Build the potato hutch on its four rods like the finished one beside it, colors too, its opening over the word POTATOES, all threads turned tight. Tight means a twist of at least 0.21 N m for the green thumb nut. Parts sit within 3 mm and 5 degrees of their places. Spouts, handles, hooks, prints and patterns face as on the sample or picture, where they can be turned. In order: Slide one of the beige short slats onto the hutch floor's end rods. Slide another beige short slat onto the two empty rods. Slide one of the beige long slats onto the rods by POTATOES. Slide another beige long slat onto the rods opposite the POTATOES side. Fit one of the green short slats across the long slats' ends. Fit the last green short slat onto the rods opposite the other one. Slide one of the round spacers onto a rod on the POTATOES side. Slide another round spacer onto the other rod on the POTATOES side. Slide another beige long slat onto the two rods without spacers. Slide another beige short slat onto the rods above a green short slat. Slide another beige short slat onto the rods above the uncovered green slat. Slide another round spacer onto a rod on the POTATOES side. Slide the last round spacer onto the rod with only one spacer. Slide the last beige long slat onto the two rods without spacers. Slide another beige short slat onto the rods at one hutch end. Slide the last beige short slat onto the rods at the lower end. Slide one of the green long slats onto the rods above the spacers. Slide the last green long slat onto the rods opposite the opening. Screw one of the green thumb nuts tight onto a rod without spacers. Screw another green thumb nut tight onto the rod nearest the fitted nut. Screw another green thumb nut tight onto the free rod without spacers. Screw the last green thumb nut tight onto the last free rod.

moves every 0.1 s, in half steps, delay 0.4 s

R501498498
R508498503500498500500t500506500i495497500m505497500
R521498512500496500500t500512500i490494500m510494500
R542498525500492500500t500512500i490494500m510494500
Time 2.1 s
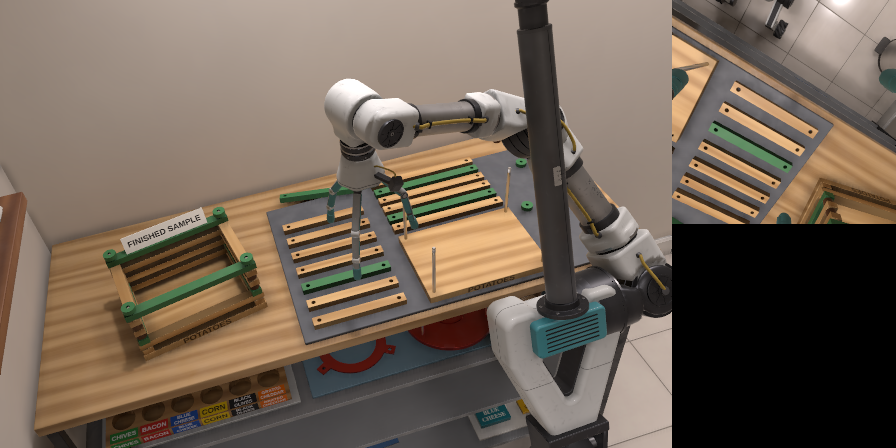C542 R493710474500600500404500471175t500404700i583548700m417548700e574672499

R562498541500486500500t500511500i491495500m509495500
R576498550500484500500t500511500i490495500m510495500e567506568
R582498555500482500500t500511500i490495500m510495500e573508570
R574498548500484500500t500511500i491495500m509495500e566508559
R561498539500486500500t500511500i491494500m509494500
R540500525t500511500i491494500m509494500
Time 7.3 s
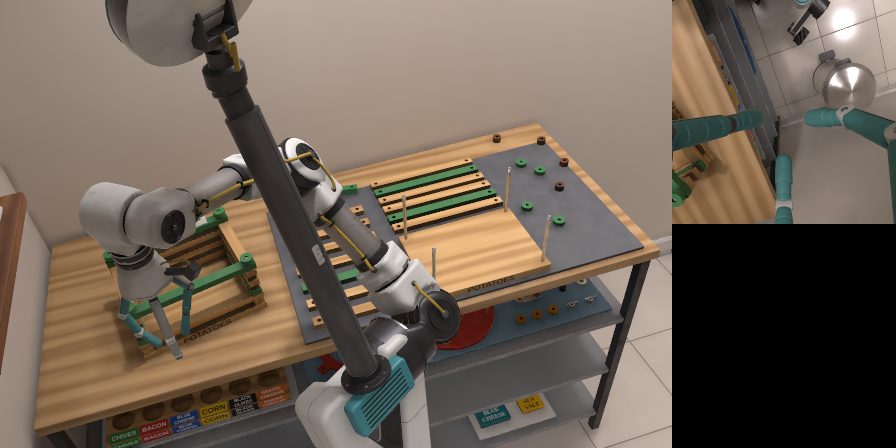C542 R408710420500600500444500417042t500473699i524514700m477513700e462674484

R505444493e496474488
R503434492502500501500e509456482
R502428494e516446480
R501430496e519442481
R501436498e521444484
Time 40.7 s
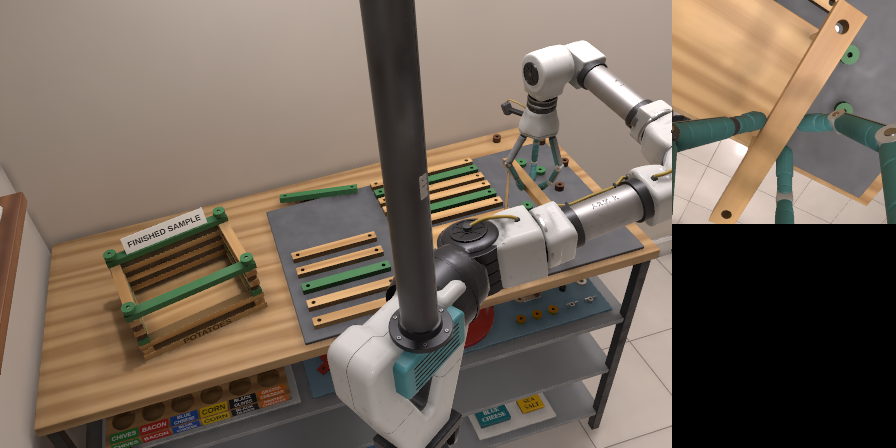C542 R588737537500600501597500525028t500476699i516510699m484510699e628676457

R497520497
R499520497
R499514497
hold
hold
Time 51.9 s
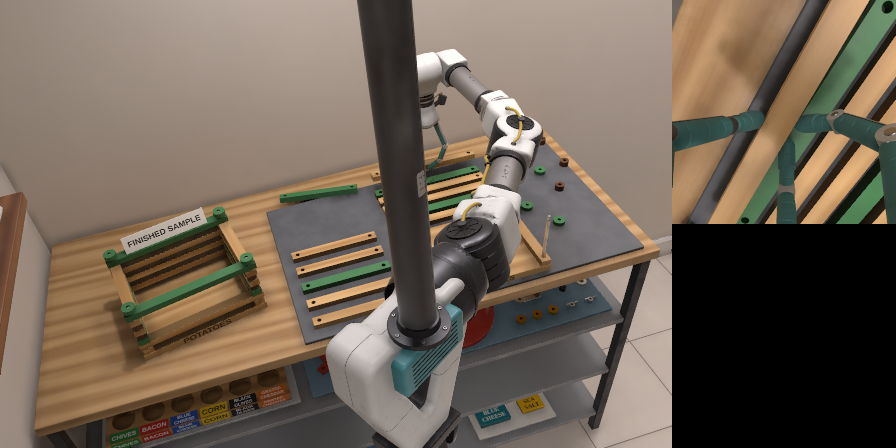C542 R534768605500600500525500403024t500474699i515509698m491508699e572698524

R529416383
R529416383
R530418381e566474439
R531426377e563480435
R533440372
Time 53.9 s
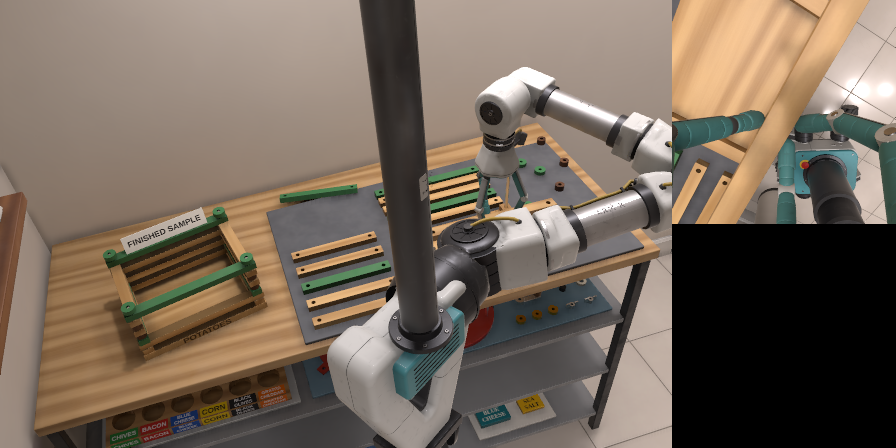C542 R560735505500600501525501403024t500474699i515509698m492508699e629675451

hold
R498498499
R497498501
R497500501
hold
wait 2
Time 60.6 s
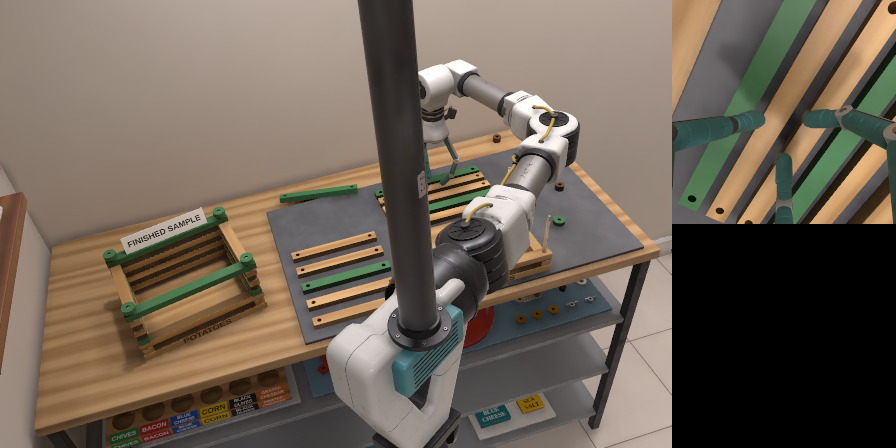C542 R537771590500600499525499403039t500474699i522513699m477513699e588693516

hold
R501496496
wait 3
R499510496
R499522496
R502532494
R501532496
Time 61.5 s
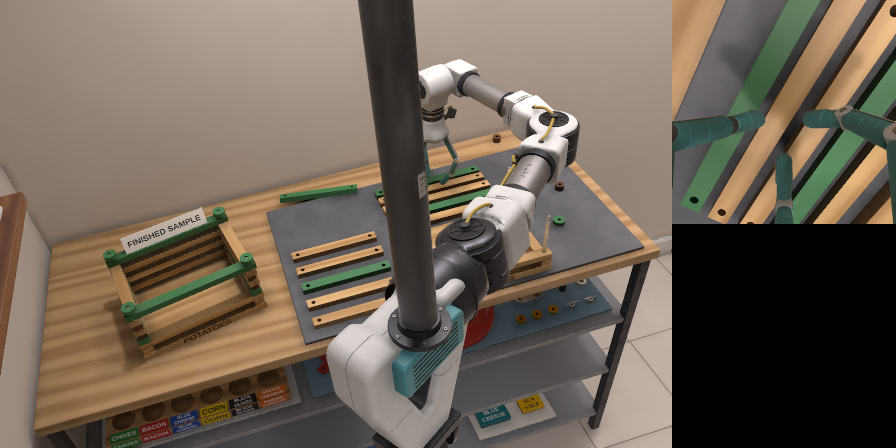C542 R537771590500600500526500403039t500474699i522513699m477513699e588693515

R501528496
R499524496
hold
Rt500497501
Rt500495501
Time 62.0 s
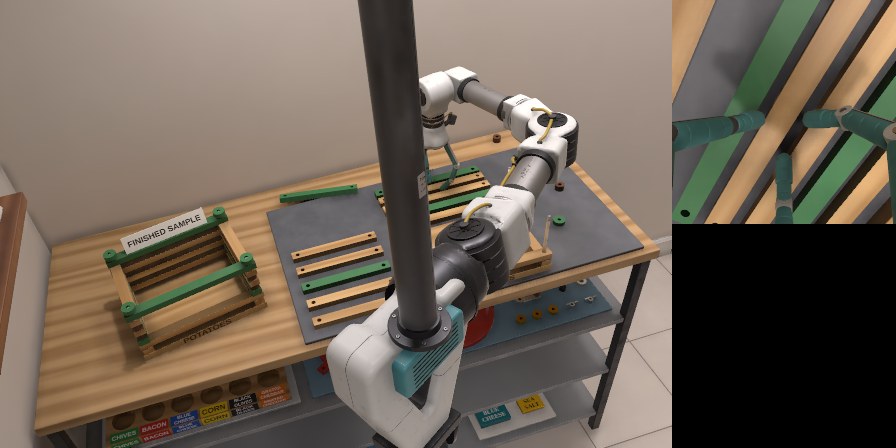C542 R538776590500600500526500403039t500475699i522513699m477513699e588693515

R501504498498500499500
Rt500494502
Rt500493502
Rt500492502
R500504500t500496501i496497500m504497500
Rt500497501
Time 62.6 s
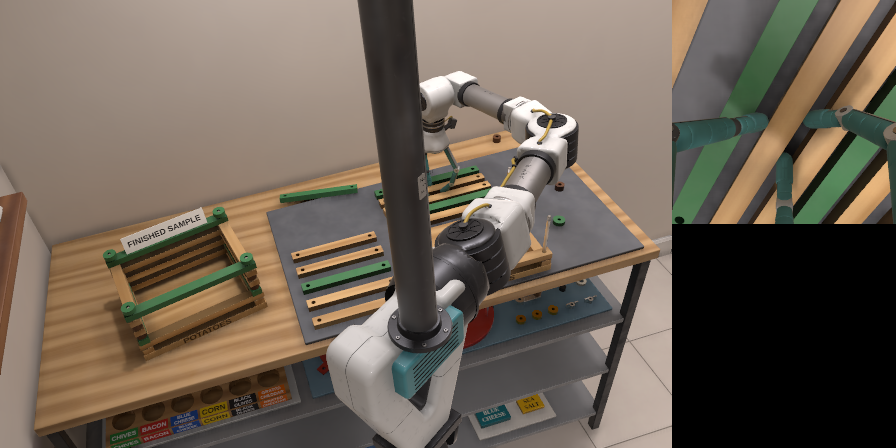C542 R538778590500600501525501403037t500478698i522513699m478513699e588694515

Rm504497500
Ri502500500m504497500
Rm505497500
Rm505496500
Rm505495499
Rm506495499
Rm506495499
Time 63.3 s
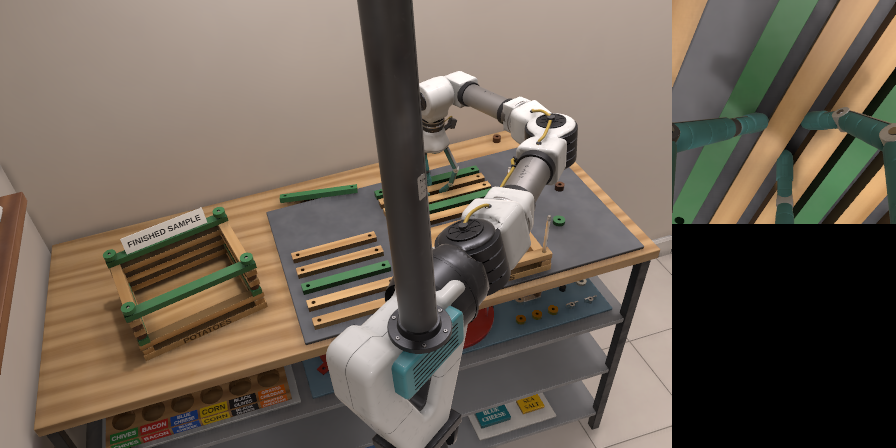C542 R538778590500600500525500403033t500478698i520512700m481512700e588694516

hold
Rt500501500i495497498m504494497
hold
R501494498i496497499m503494498
R501476498i499498500
R501448490
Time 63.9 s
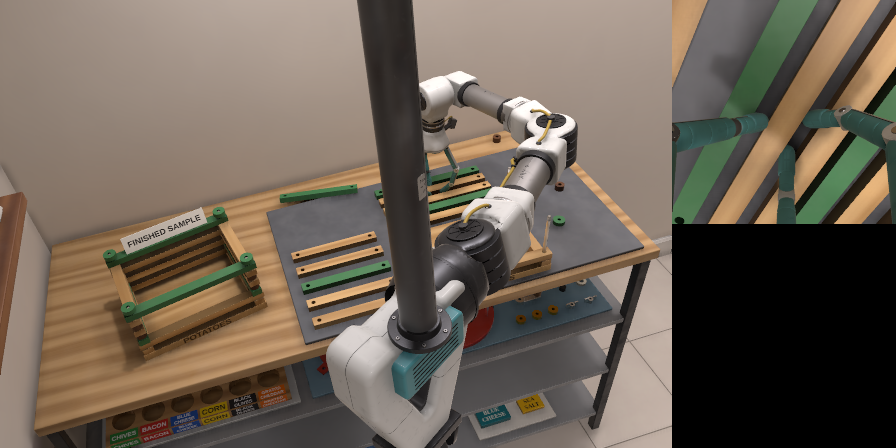C542 R538778590500600500525501403031t500478698i522513700m485511701e588694516

R504416476i502499501m502496499
R510396453
R516390431
R521392418
R523394411i499498499m501496499
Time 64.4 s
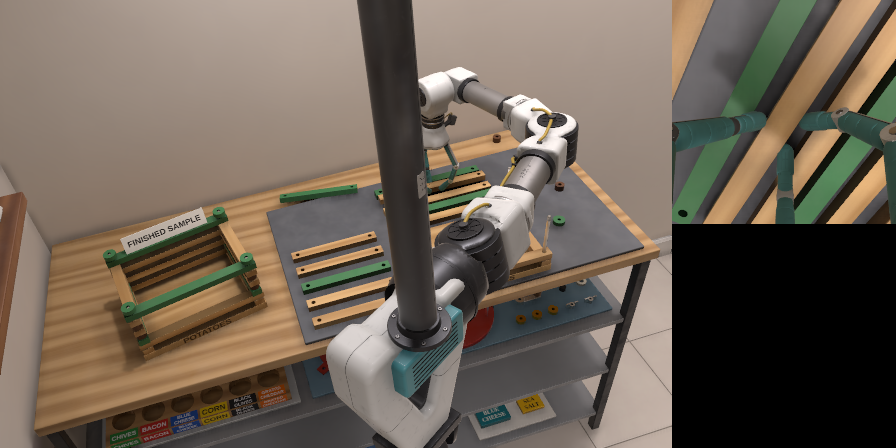C542 R538774590500600500525500403029t500476699i519511699m486509700e588694515

R524394409
R522394408e550492456
R524402402e546496453
R524416396500500500500e548500449
R525442399
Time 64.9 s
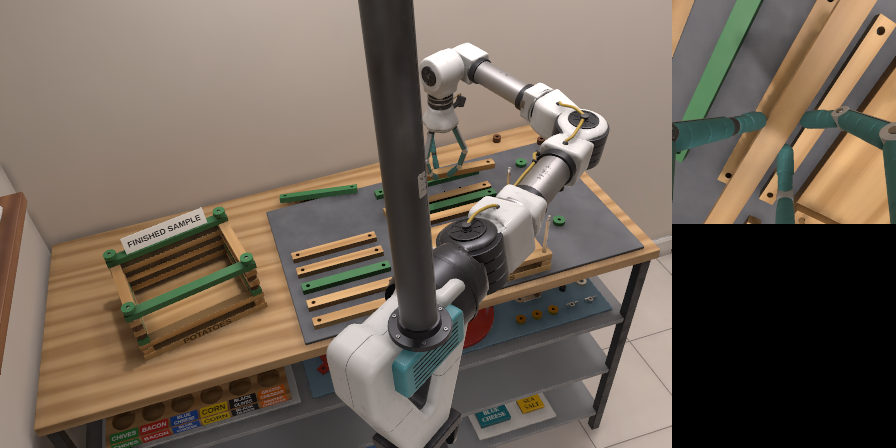C542 R541752575500600501525501403030t500476699i520511699m486509700e598688508

R523472411
R516494436
R509502463
hold
hold
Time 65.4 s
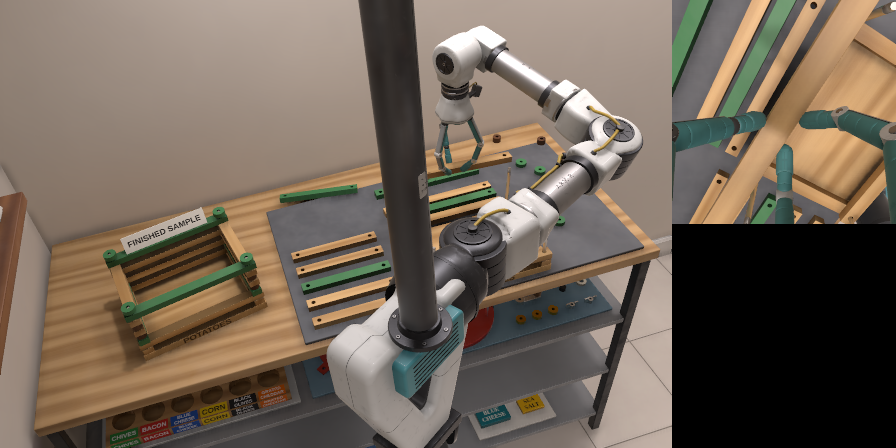C542 R547735555500600502525502403030t500476699i520511699m485509700e609687497

hold
hold
R499500497501498496500
R498504495505494493500
R498508495505494493500
R498510495504496495500
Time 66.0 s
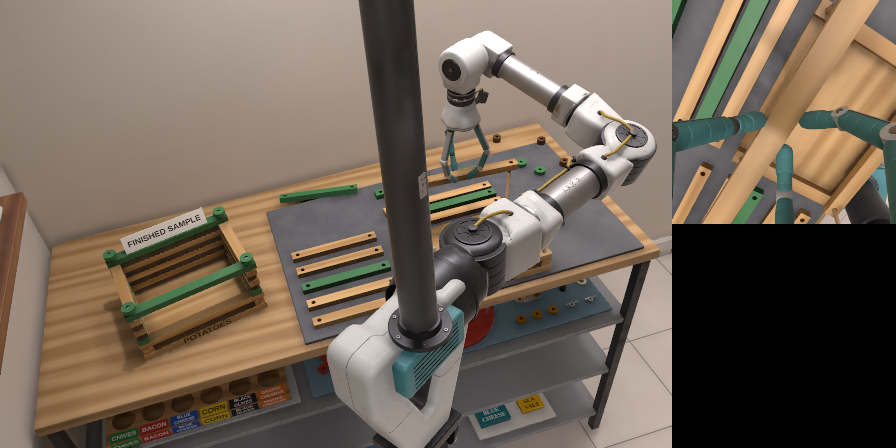C542 R548736549500600501525501403030t500476699i520511699m485509700e613687492

R499512496
R499516497
R499520497
R499522496
R501516496
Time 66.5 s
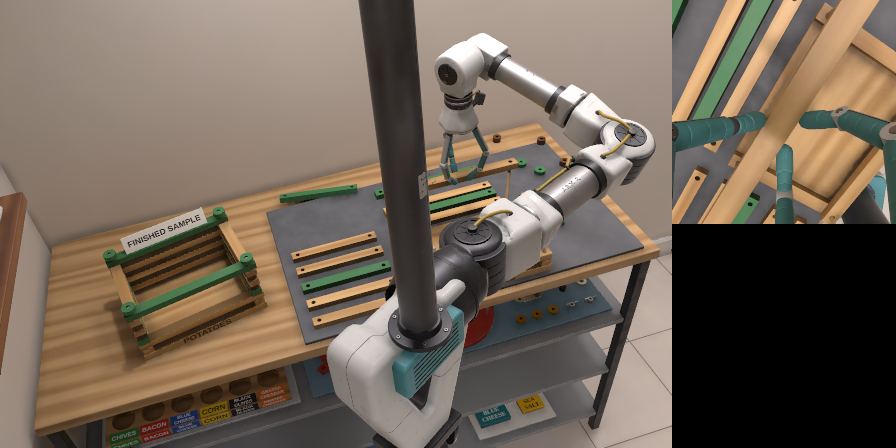C542 R548737549503600503528502404030t500476699i520511699m485509700e613686492

hold
hold
hold
R499518497
R499540497
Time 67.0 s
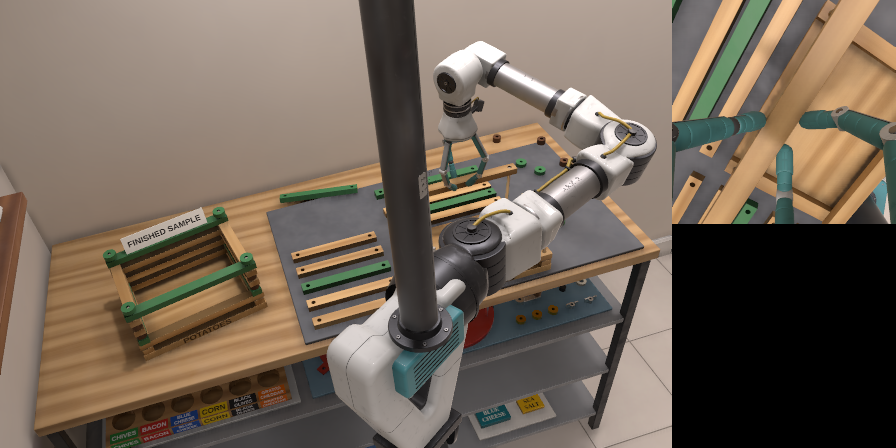C542 R548742549504600503528502404030t500476699i520511699m485509700e613686492

R499570496
R499590496e505506493
R499600496
R499598497
R501580498
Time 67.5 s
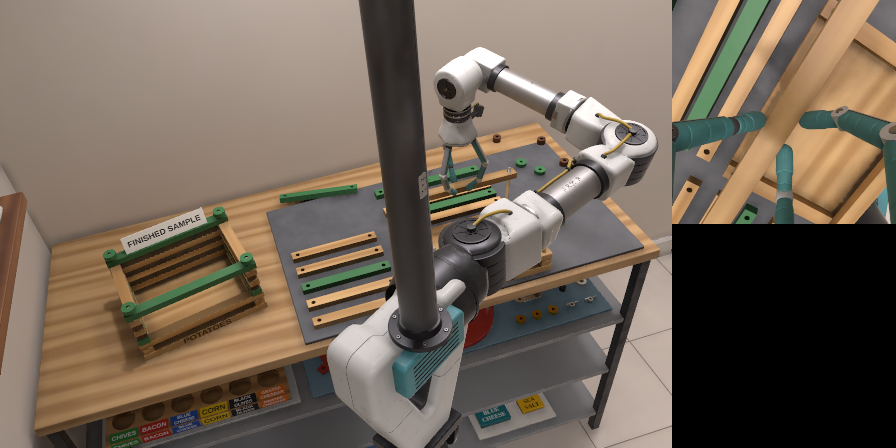C542 R548746549504600503528502404030t500476699i520511699m485509700e613686491

R501558498
R499532497
R499514496
hold
hold
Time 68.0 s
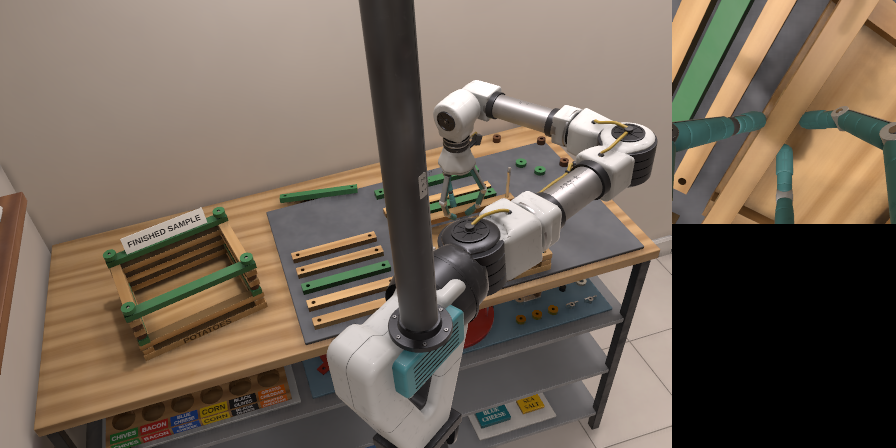C542 R548766549504600503528501404030t500476699i520511699m485509700e614686490

hold
Rt500502500i500499500m501498500
R499496497t500499500i500499500m500499500
Ri501501500m499500500
Rt500498500i502501500m498501500
Rt500498500i503502500m497501500
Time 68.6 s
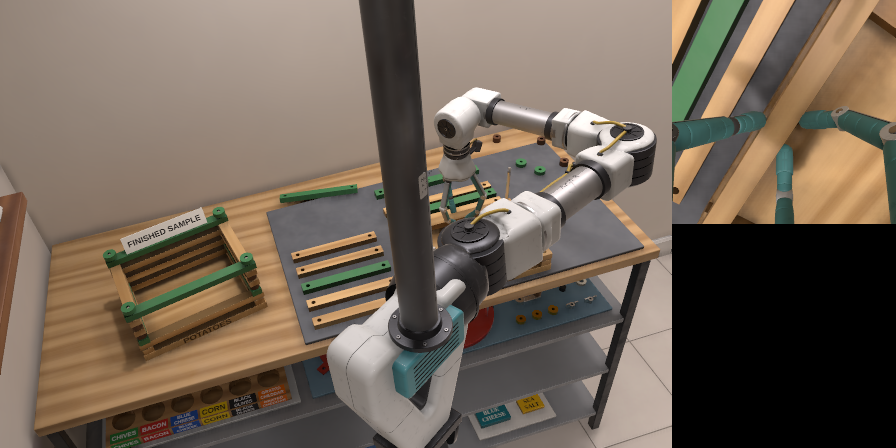C542 R548769549504600503528502404030t500476699i520511699m485509700e614686490

Rt500497500m497502500
Rt500499500m497502500
Rt500501500i501501500m494503500
R499486497t500501500
R499468497
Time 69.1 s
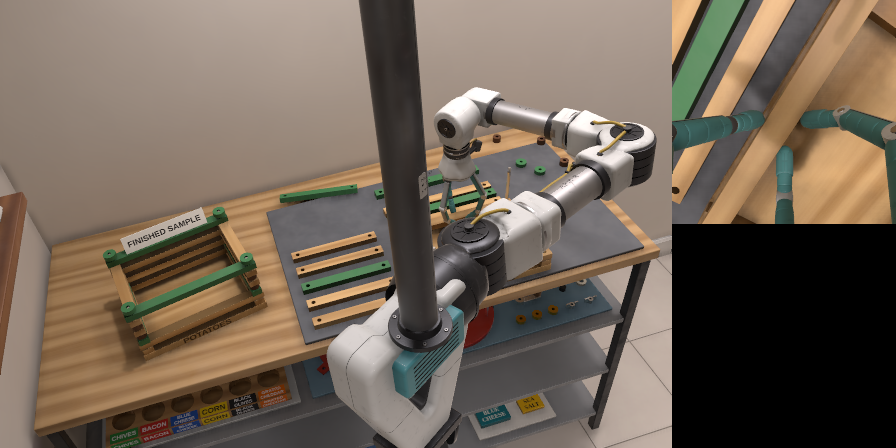C542 R548769549504600503528502404034t500473699i521512699m484510700e614686490

R488444492
R473420482
R451406472
R432400465e478510532
R421400459497500501500
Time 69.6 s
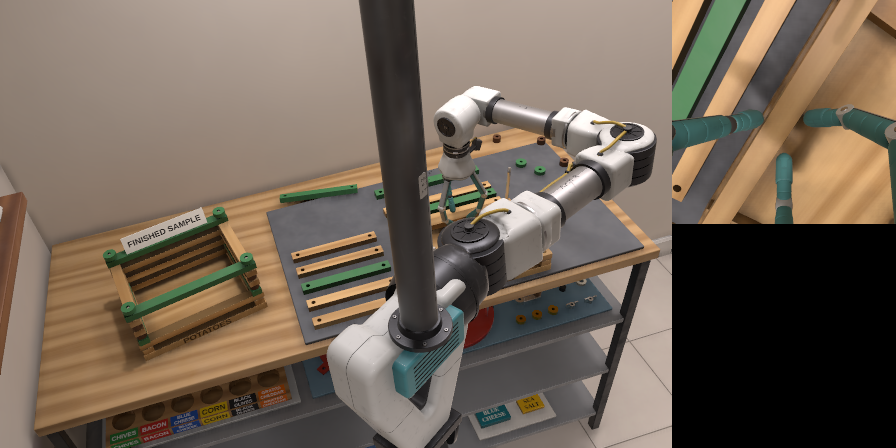C542 R548767549504600503528502404041t500473699i523513699m477513700e614686490

R415402457
R412412454497502501500
R404426449
R397452444
R389480442497502501500
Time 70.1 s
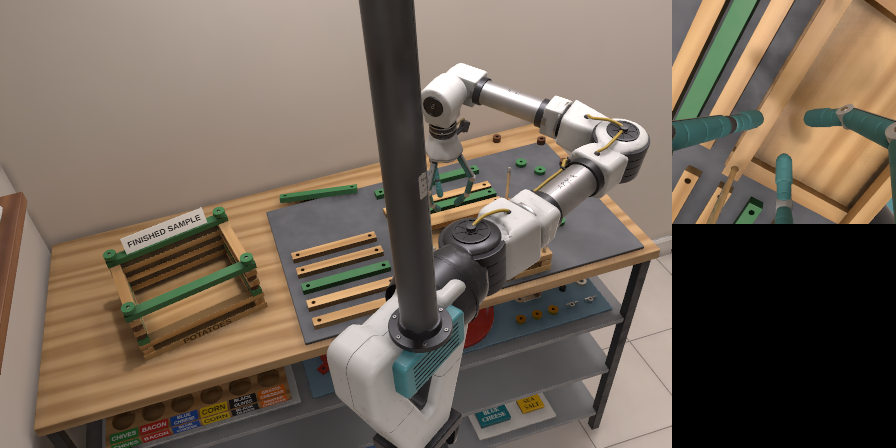C542 R538749544503600503528502404041t500473699i523513699m477513700e610687495

R389514443
R394544445
R404568449499500504500
R411580451499502504500
R415586453
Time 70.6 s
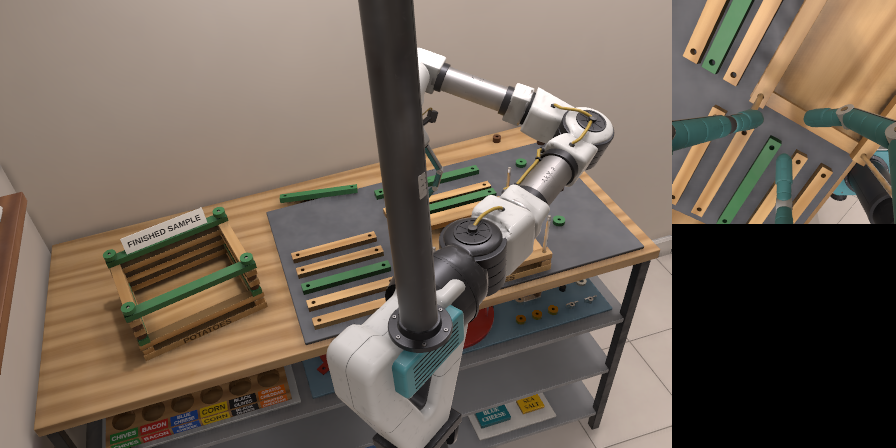C542 R518736534503600502527501404041t500473699i523513699m477513700e597687508

R414588455e441520534
R414590455499500502500
R416588455499500502500
R424578458
R438564465499502502500
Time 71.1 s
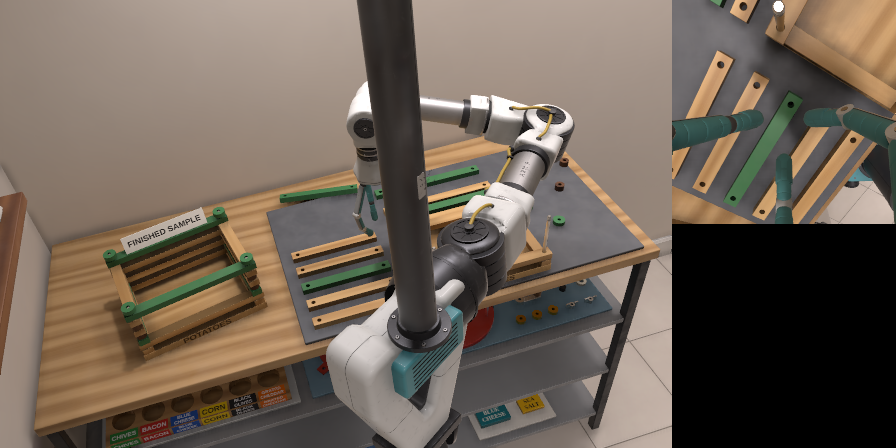C542 R497750524502600501526500403041t500473699i523513699m477513700e583691519

R457544476
R478524486
R492508493499500502500
hold
hold
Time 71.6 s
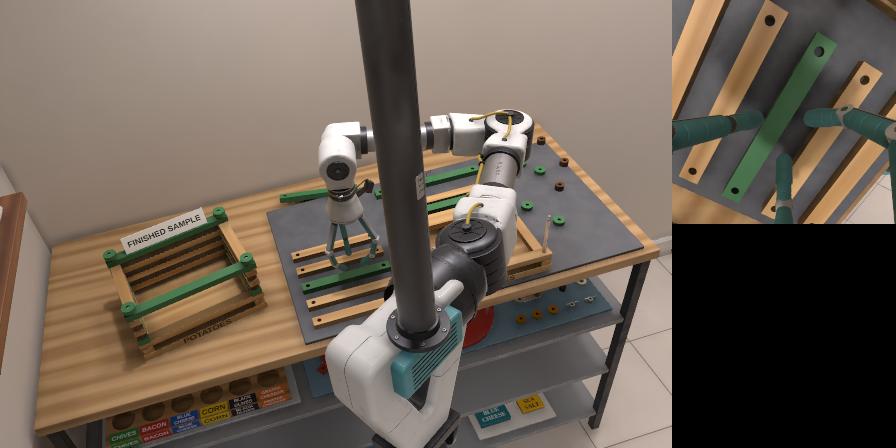C542 R480767516501600500526500403041t500473699i523513699m477513700e567696526

hold
R499510497
R499524496
R499534496
R499534496
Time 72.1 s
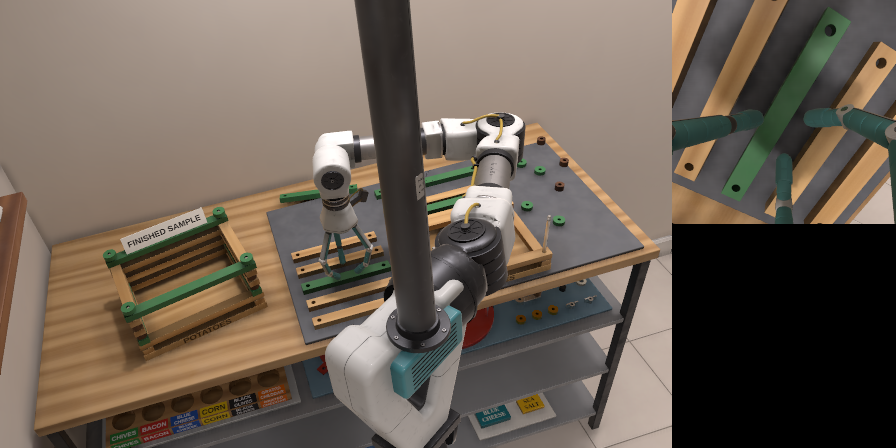C542 R477771514500600500525500403041t500473699i523513699m477513700e565698526

R501530498
R501526498
hold
R499506496
hold
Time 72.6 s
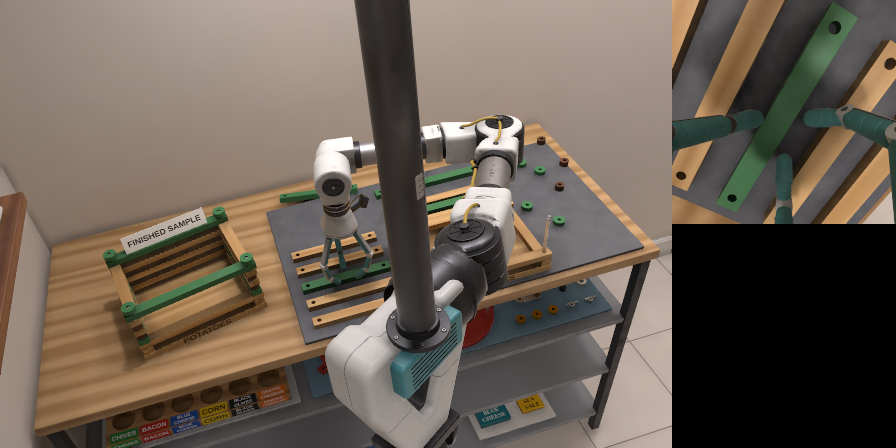C542 R477776514500600499525499403041t500473699i523513699m477513700e565699526

hold
hold
R501498498t500502500i498499500m503498499
Rt500504500i496498500m505497499
Rm505497500
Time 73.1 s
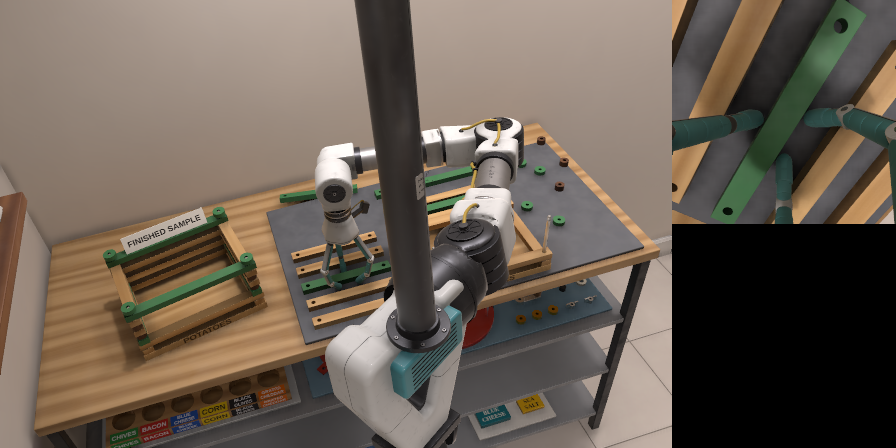C542 R477779514500600500525500403041t500473699i523513699m477513700e565700526

Rt500504500i496498500m504498500
Rt500499500i496498500m504498500
Rt500499500m499500500
Ri496498500m499500500
Ri496498500
Ri501500500
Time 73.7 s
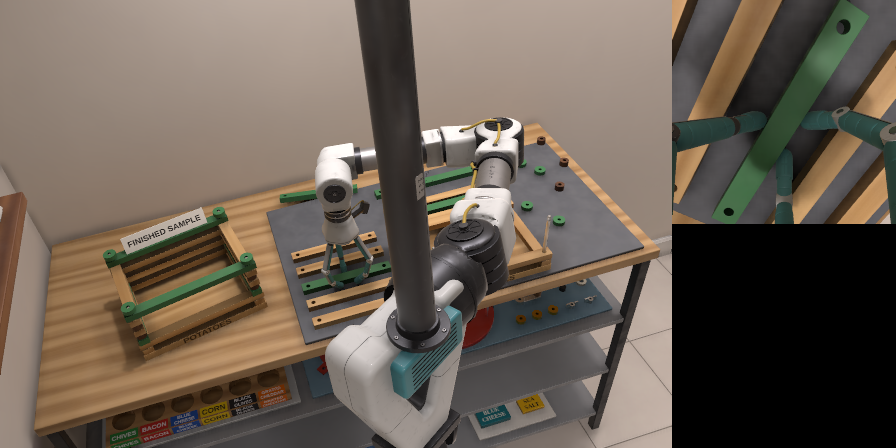C542 R477779514500600500525500403032t500476699i519511699m482511700e565700526

Rt500504499i498498499m505497499
R499494497
R499478497i497497499
R501456496502498501500i497497499m502498499
R510422497502490501500m501498499
R520394498500480500500
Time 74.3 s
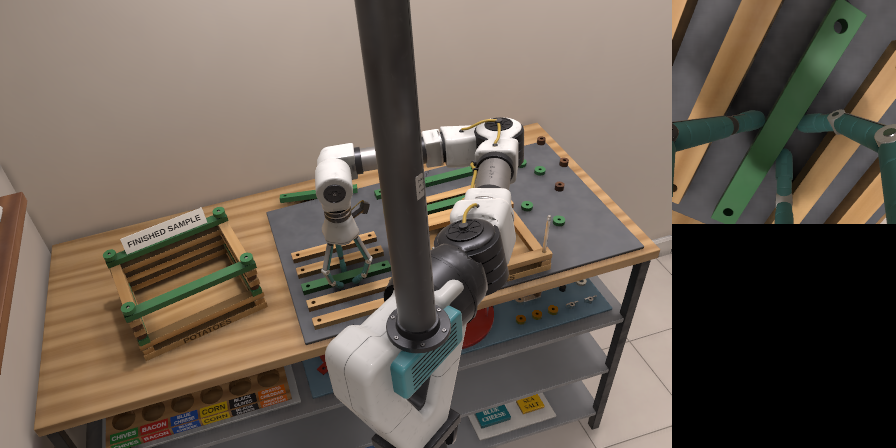C542 R477779514500600500525500403031t500475699i516510699m482511699e565700526

R535376502500466500500m500498500
R545368503500456500500e546456484
R552366504500450500500e545456482
R554368504501446498500
R560382504501440498500i499497499
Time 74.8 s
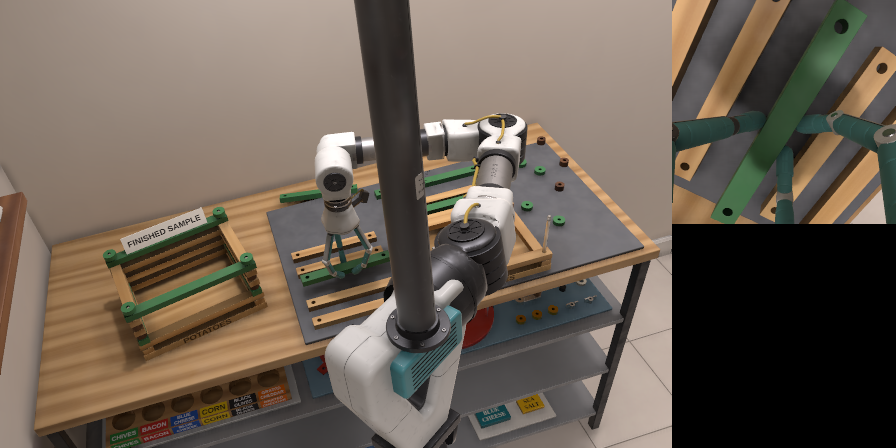C542 R479769514500600500530500405027t500476699i515509699m485510699e566697526

R566402504501434498500
R573436505499430497500
R575464505499426497500
R575486505499426497500
R573494505500426500500
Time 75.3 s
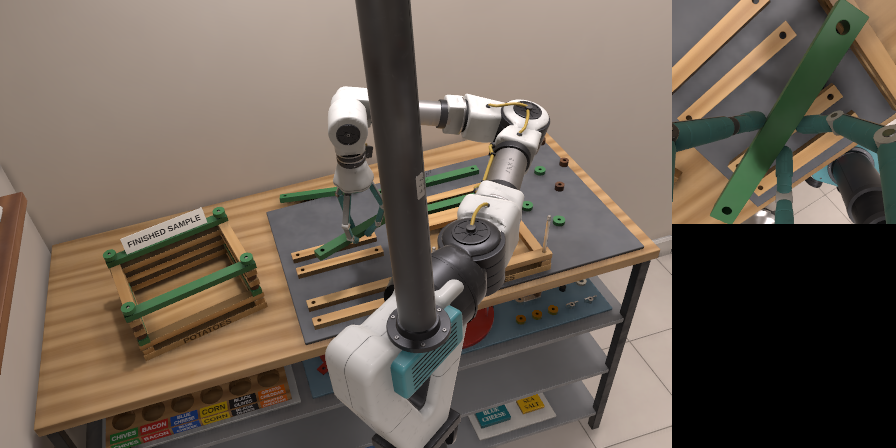C542 R489742516500600500561501421027t500476699i514510699m484510699e575689523

R573498505500426500500
R572498506500426500500
R572498506501426498500
R570498506501428498500
R560506504500438500500
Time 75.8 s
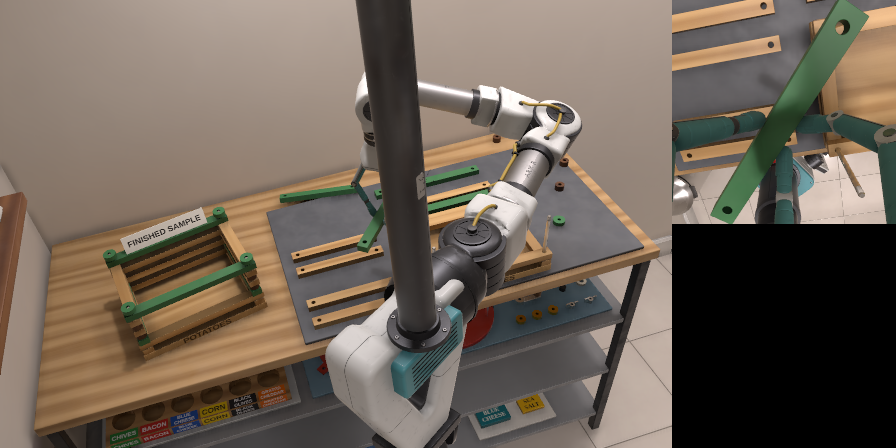C542 R504734517500600500593500462027t500476699i514509699m484510699e589688515

R546514502500452500500
R528514499500472500500
hold
hold
hold
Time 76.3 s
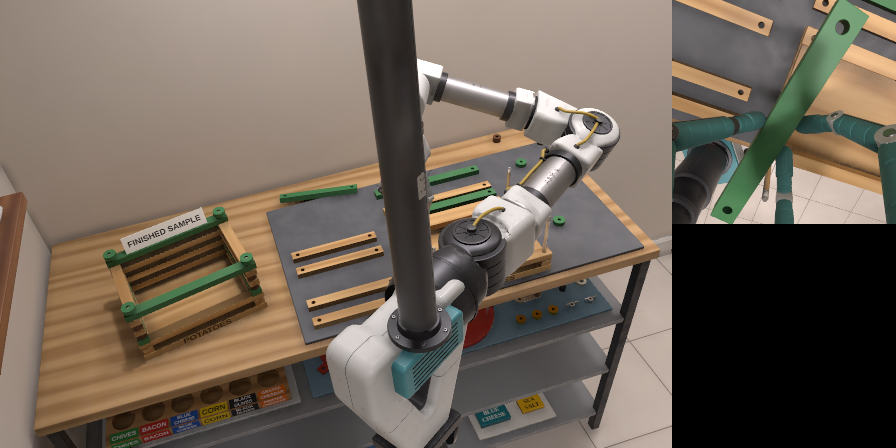C542 R519734519500600500599500513027t500476699i514509699m484510699e602687504

hold
R502502501498498499500
R502508501496498501500e506510496
R502512501e505508493
R500512500
R501510498
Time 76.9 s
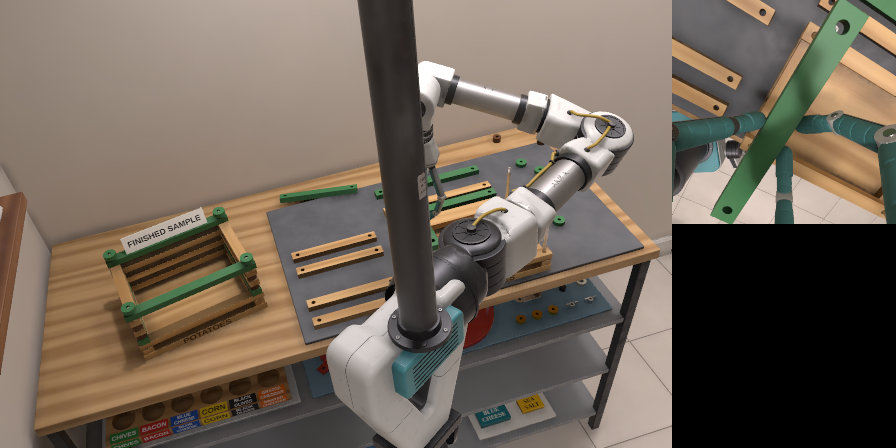C542 R523737520500600500597500525027t500476699i514509699m484510699e606687500

R499508496
R499506496
hold
hold
hold
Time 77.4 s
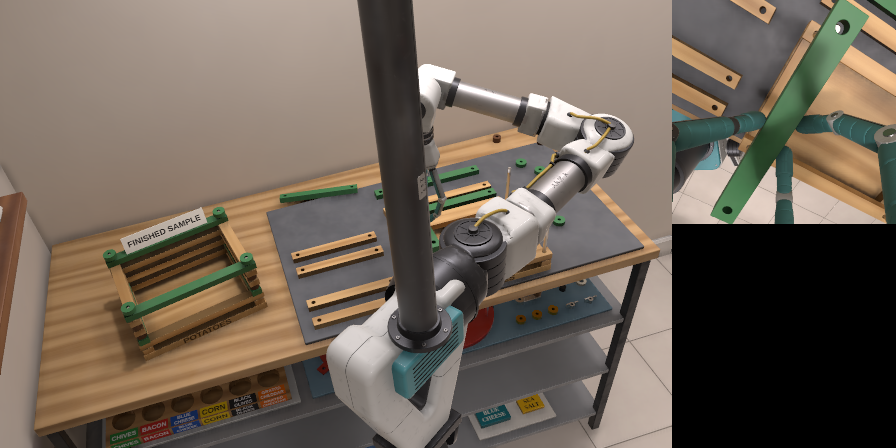C542 R523739520500600498597501526027t500476699i514509699m484510699e606688500

R499502497
R499506497
R501512498
R501512496
R501508496
hold
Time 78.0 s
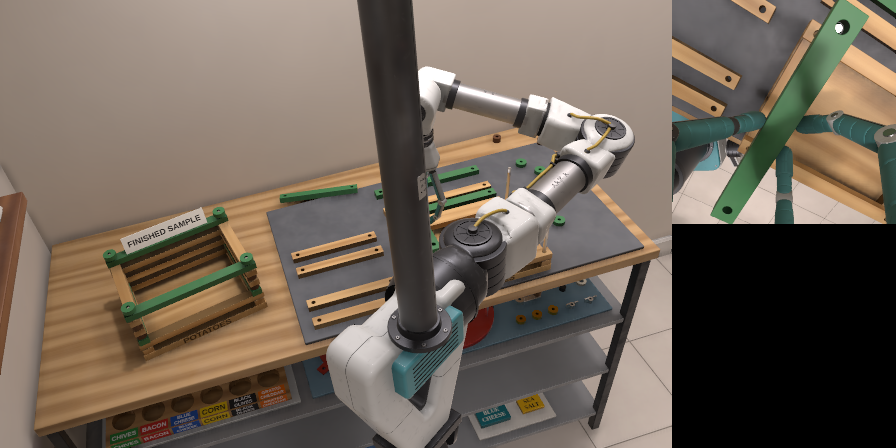C542 R523740520500600498597501526027t500476699i514509699m484510699e606688500

R499500497
hold
hold
hold
R499514496
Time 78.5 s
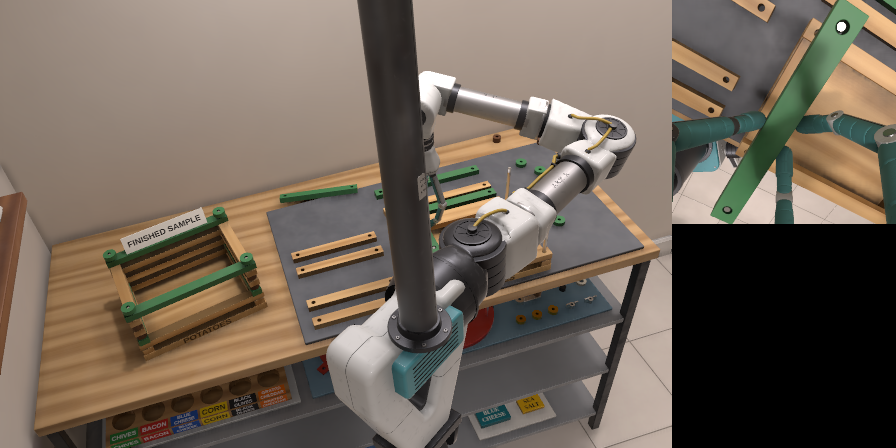C542 R523743520500600498597501526027t500476699i514509699m484510699e607688499

R499534496
R499560496
R501578496
R501586496
R501584498
R499568497500498500500
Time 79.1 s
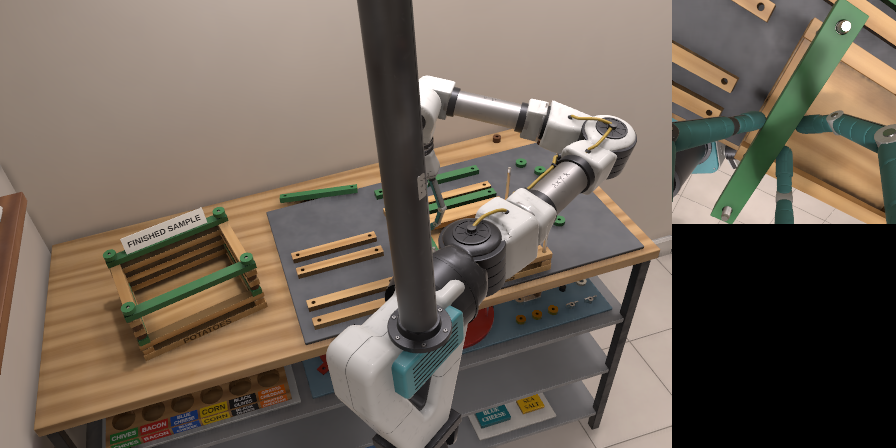C542 R523747520500600498597500526027t500476699i514509699m484510699e607688499

R499550496
R499528496
hold
hold
hold
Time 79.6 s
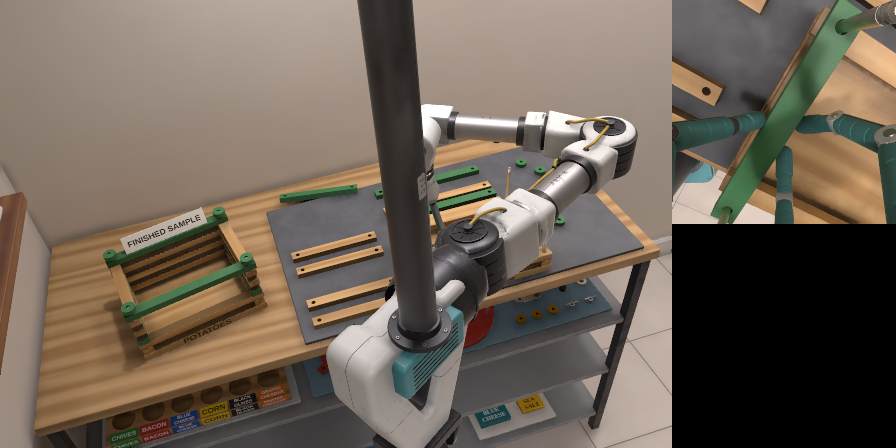C542 R523763520501600498596500526027t500476699i514509699m484510699e608687498

hold
hold
hold
R498496499
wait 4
Rt500502500i500498500m500499500
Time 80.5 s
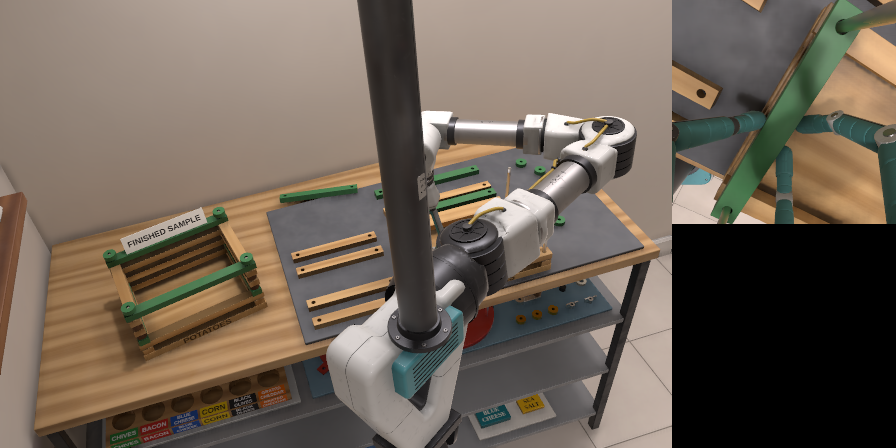C542 R523766520500600498596500527027t500476699i514509699m484510699e608687498

Rt500501500i500500501m500500501
Rt500499500i501501500m499501500
Rt500498500i502501500m498501500
Rt500497499m497501499
Rt500497500i503501500m497501500
Ri505502500m495503500
Rt500501500i506503500m495503500
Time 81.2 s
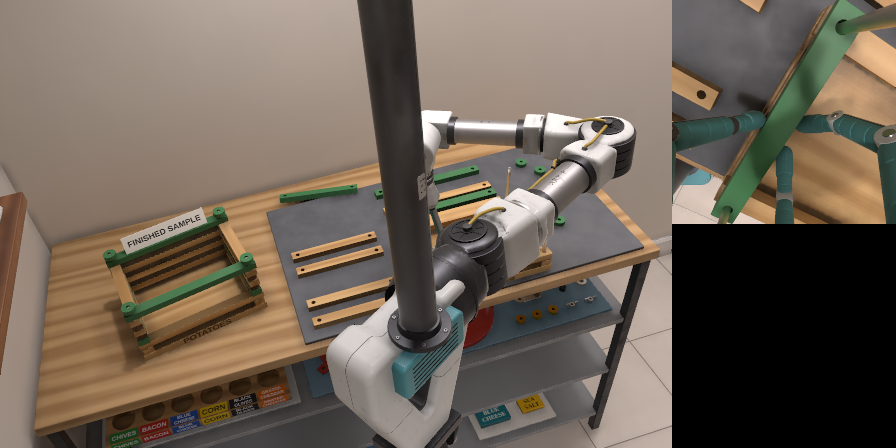C542 R523766520500600498596500527029t500475700i515510699m484510700e608687498

R499486497m496502500
R499464497t500501500i503501500
R494434504500506500500
R487404512500512500500
R476384525500520500500
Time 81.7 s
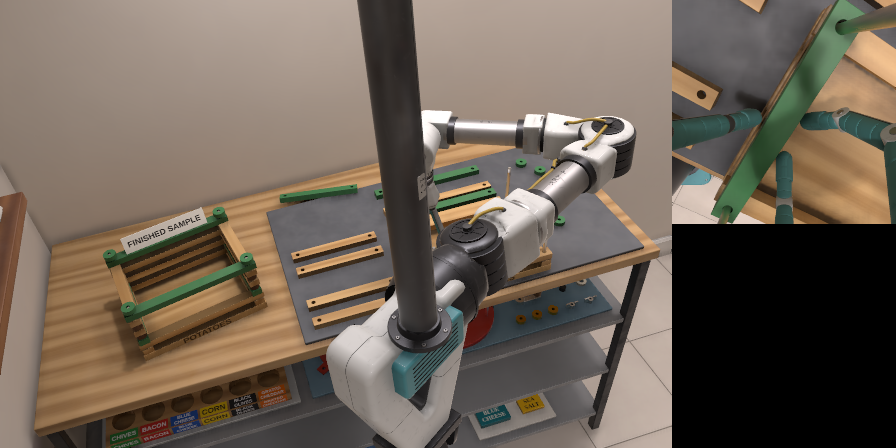C542 R523766520500600498596500527039t500471699i520512699m478513699e608687498

R466372535501526498500
R455384548501536498500
R441410566501548498500
R428446583501558498500
R420478595501566496500e409502570
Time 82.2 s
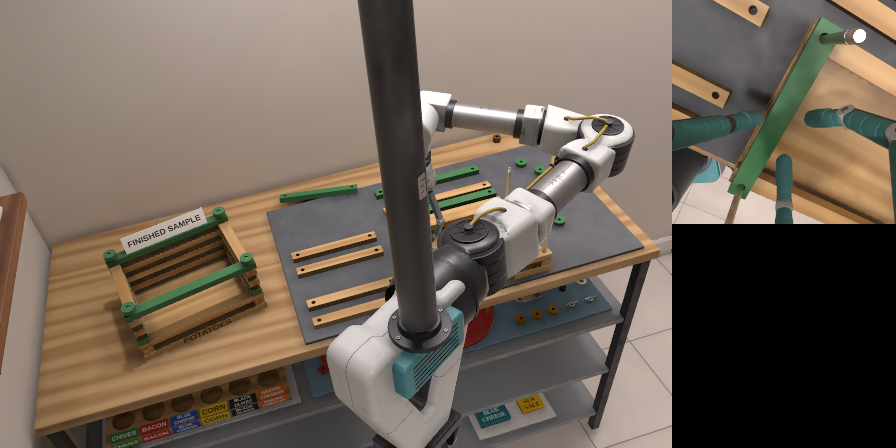C542 R521752523500600498598501521042t500472699i523514699m477514699e606687500

R416506598501568496500
R415528597503570497500
R416546598503568497500
R417558596504568499500
R419562596504568499500e413514537
